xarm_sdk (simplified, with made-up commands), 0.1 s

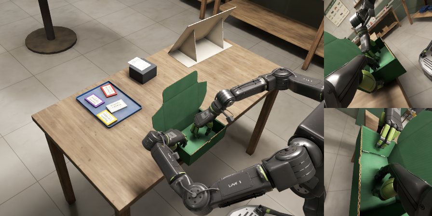R 479 70 820, -4 -7 -100, 51 86 -8, 30, tips 15 25 125, 24 70 126, 6 70 125, -10 40 67, -21 39 60. L 483 235 847, 2 -27 -96, 0 96 -27, 28, tips 15 -28 123, 24 -72 125, 6 -72 125, -10 -41 62, -21 -40 56. Base. Camera -57 936 1921, 50 -53 -69, -70 -71 5
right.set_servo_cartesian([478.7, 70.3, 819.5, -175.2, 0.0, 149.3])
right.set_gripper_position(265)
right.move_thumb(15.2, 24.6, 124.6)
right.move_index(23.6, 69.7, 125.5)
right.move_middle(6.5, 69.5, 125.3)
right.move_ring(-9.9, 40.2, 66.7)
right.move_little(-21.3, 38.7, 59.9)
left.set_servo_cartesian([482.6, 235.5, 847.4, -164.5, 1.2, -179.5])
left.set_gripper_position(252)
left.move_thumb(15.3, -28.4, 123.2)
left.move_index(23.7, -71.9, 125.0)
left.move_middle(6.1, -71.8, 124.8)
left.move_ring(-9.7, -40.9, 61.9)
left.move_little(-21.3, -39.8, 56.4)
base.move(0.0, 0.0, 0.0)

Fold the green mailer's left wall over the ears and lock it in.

right.set_servo_cartesian([478.0, 67.9, 814.1, -174.3, 0.2, 149.2])
right.set_gripper_position(270)
right.move_thumb(15.4, 24.5, 124.7)
right.move_index(23.9, 69.6, 125.4)
right.move_middle(6.5, 69.7, 125.3)
right.move_ring(-10.0, 40.0, 66.9)
right.move_little(-20.6, 38.7, 59.5)
left.set_servo_cartesian([483.7, 241.3, 845.3, -163.8, 0.7, -179.5])
left.set_gripper_position(107)
left.move_thumb(15.3, -30.3, 123.5)
left.move_index(23.4, -68.7, 124.4)
left.move_middle(6.0, -69.3, 124.3)
left.move_ring(-9.7, -40.4, 62.2)
left.move_little(-21.2, -39.9, 57.1)
base.move(0.1, 0.0, 0.0)
